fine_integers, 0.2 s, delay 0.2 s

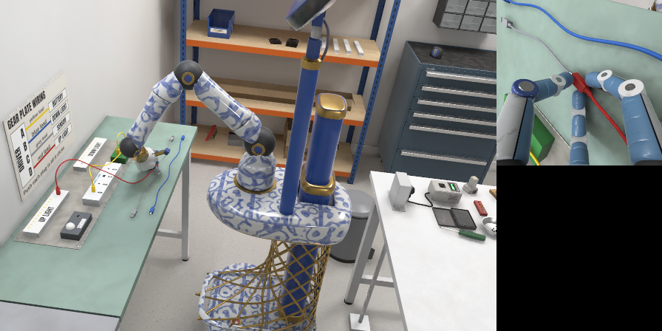R 467 -90 869, -14 -67 -73, 14 72 -68, 18, tips 0 -17 147, 15 8 146, -14 8 147. Base. Camera 44 1389 1895, 3 -84 -55, -99 -9 9
46673,-9043,86870,-2739,-28407,11185,1767,0,-1696,14659,1498,847,14637,-1437,777,14686,0,0,0

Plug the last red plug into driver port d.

46625,-9078,86553,-2737,-28414,11174,0,0,-953,14662,1381,823,14636,-1143,643,14686,12,-5,1
